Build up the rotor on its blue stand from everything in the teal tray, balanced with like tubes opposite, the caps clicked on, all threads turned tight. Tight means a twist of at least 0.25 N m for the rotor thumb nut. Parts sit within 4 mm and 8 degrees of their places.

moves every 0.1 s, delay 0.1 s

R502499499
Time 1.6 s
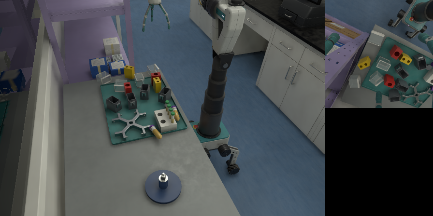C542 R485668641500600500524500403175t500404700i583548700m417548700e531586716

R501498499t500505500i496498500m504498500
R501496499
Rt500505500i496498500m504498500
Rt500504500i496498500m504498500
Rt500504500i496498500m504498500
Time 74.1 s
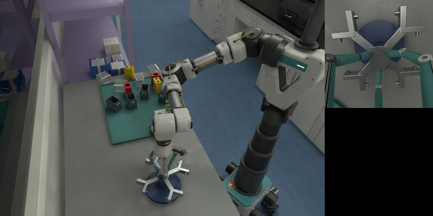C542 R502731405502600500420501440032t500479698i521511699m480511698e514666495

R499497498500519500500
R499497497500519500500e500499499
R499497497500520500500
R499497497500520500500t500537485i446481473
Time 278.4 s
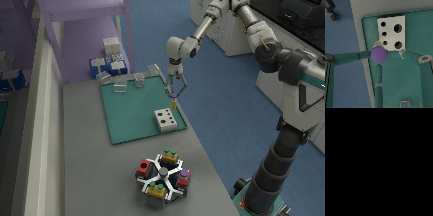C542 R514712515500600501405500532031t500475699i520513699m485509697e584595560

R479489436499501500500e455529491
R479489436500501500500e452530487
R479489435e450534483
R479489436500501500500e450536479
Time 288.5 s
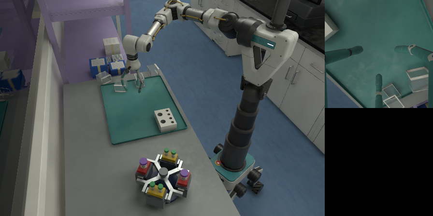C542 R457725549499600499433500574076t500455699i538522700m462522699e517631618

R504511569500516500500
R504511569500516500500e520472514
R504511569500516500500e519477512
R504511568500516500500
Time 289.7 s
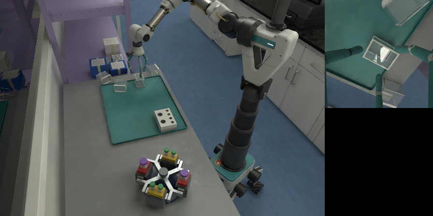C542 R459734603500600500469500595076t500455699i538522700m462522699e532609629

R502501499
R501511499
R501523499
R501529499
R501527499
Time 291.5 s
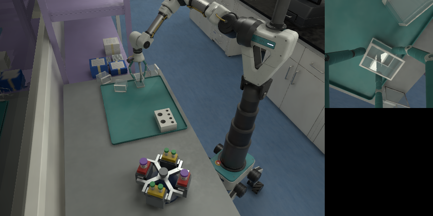C542 R459746603500600500470500595061t500462699i533518700m468518700e528614627

R502497499t500528492i464481488m535480488
R503484495i465480488
R504470489500499500500t500524494i465479488m536479488
R509464472500496500500m536479487
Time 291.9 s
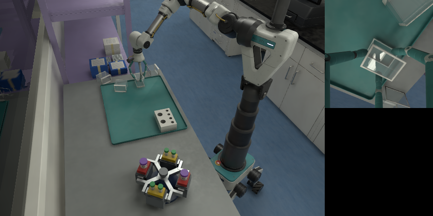C542 R459745603500600500470500595056t500468698i530519699m469518699e528614627

R515467456500493500500
R518475442500490500500
R519480437500490500500
R520484434500490500500
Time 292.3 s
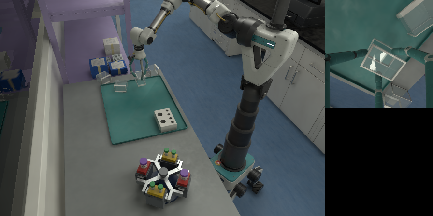C542 R463734590500600500463500593056t500468698i531518699m469518699e531609628

R521485434499490500500
R521485434499490500500
R520485435500490500500
R520485434500490499500
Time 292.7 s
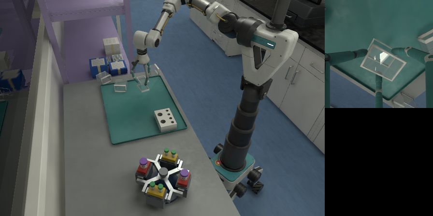C542 R469728567500600500452500588056t500468698i531518699m469518699e527613626

R520485434500490499500m536480487
R520485434499490500500
R520485434499490500500
R520485435500490500500
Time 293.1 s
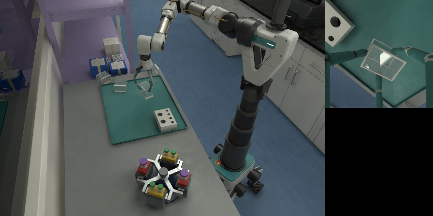C542 R476724544500600500442500581056t500468698i531518699m469518699e520625621

R520485434500490500500t500523494i464481487e472544464
R520485435500490500500e473543459
R520485434500490500500e473539453
R521485435500490500500
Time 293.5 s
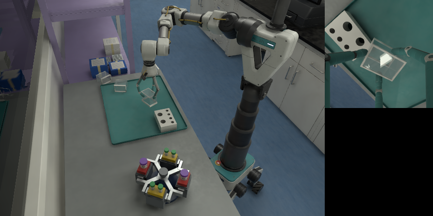C542 R482719522500600500433500574056t500468698i531518699m469518699e510641609

R520485434500490500500
R520485434500490500500
R520485435500490500500m537481487
R521485435500490500500e483513437
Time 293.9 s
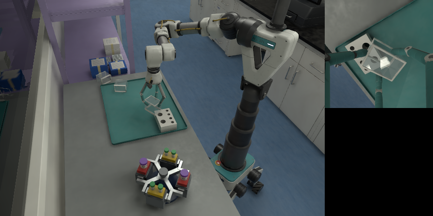C542 R489714499500600500424500565056t500468698i531519699m469518699e501654588

R521485435500490501500e484500438
R521485435500490501500e484487439
R521484435499490500500e487481440
R520484435499490500500e490479440
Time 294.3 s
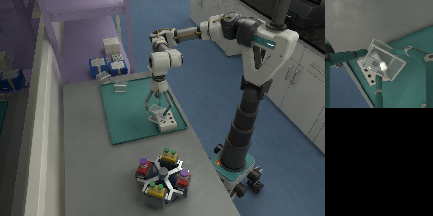C542 R496709476500600501417500555056t500468698i531518699m469518699e495656565

R520485435499490500500e494477440
R520487435499490501500e498477439
R520488435499490501500e503481439
R520491435499490500500
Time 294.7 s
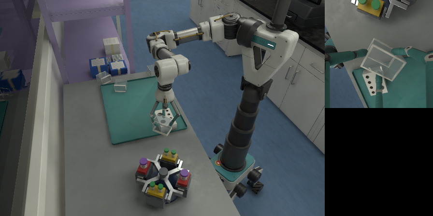C542 R502705453500600500411500545056t500468698i531518699m469518699e493649542

R520494437499490500500i463481487m537481487
R517497446499492500500
R514498459499494501500
R509498476
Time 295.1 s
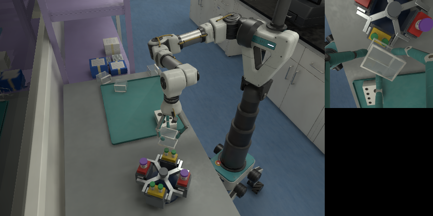C542 R509703431500600500406500534056t500468698i531519699m469518699e497646521

R504498490499498501500
hold
hold
R502499500500500500500
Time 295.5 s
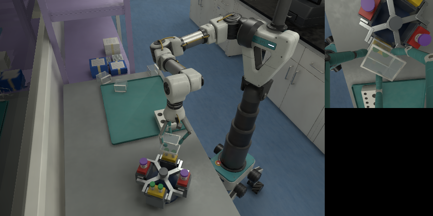C542 R511703425500600500405500531056t500468698i531519699m469518699e499645515

hold
hold
R505506501499500503500t500522495i463482488m538482487
R508514502498500506500
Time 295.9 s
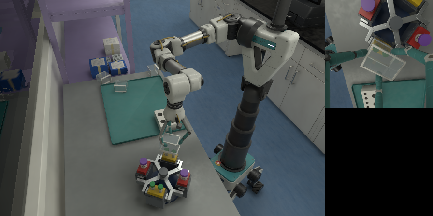C542 R511703425500600500405500531056t500468698i531519699m469518699e499645515

R510524503497500507500
R509528504496500508500
R507527504496500506500
R506523503497500505500
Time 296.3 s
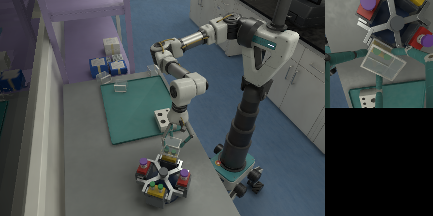C542 R512710426492600497405494531056t500468698i531519699m470518699e499650517

R505518502498500503500e500508506
R505515501
R503510501
R502507501i462483487
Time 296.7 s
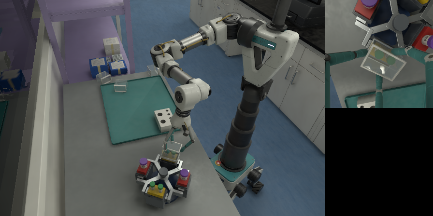C542 R513717426488599494406490531056t500468698i531519699m470518699e499653519

hold
R500500499
R499499498
R497499497
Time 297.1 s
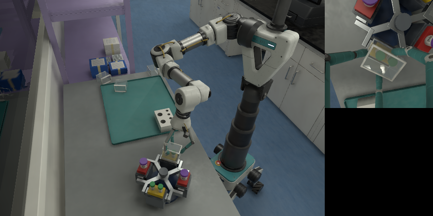C542 R514719427488599494406491531056t500468698i530519699m469518699e499654520

R496499496502500498500
R496499496504500495500
R495499495505500493500
R495501495506500492500
